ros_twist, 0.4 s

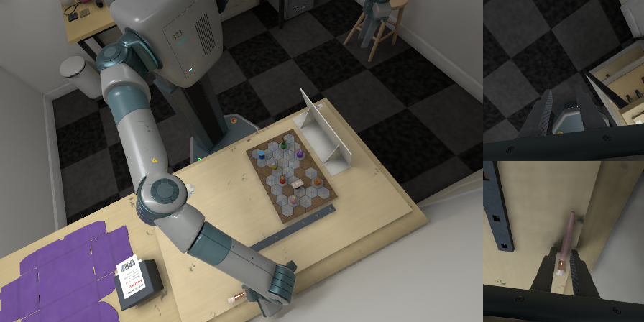R 723 -515 868, -17 -39 -90, 91 -42 1, 25. L 519 537 977, 1 -1 -100, 64 -77 1, 42. Base. Camera 720 -365 1700, -34 22 -91, 77 63 -14

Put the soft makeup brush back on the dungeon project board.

right_twist: {linear: {x: -0.001, y: 0.002, z: 0.015}, angular: {x: 0.00, y: 0.00, z: 0.00}}
right_gripper: {position: 0.024}
left_twist: {linear: {x: 0.000, y: 0.000, z: 0.000}, angular: {x: 0.00, y: 0.00, z: 0.00}}
left_gripper: {position: 0.042}
cmd_vel: {linear: {x: 0.000, y: 0.000}, angular: {z: 0.000}}
